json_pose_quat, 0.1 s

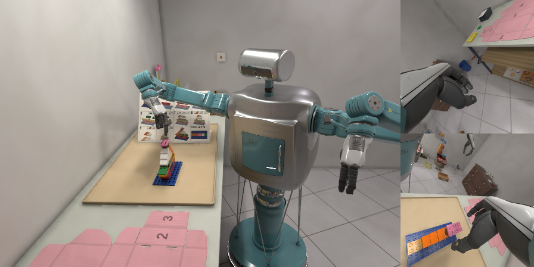R 426 -337 225, 0 0 -100, 41 91 0, 49, tips 15 3 125, 15 90 125, 6 43 74. L 428 350 200, 0 0 -100, -99 -13 0, 16, tips 15 -31 124, 21 -62 125, 4 -63 126. Base. Camera 1105 380 617, -73 -55 -40, -59 81 -5
{"right": {"position": [0.426, -0.337, 0.225], "rotation": [0.000, 0.209, 0.978, -0.001], "gripper": 0.049, "thumb": [0.015, 0.003, 0.125], "index": [0.015, 0.090, 0.125], "middle": [0.006, 0.043, 0.074]}, "left": {"position": [0.428, 0.350, 0.200], "rotation": [0.001, 0.753, -0.658, 0.001], "gripper": 0.016, "thumb": [0.015, -0.031, 0.124], "index": [0.021, -0.062, 0.125], "middle": [0.004, -0.063, 0.126]}, "base": [0.000, 0.000, 0.000]}

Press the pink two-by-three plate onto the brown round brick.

{"right": {"position": [0.426, -0.337, 0.231], "rotation": [0.001, 0.291, 0.957, 0.001], "thumb": [0.016, 0.003, 0.124], "index": [0.015, 0.091, 0.125]}, "left": {"position": [0.428, 0.350, 0.201], "thumb": [0.016, -0.031, 0.125]}}
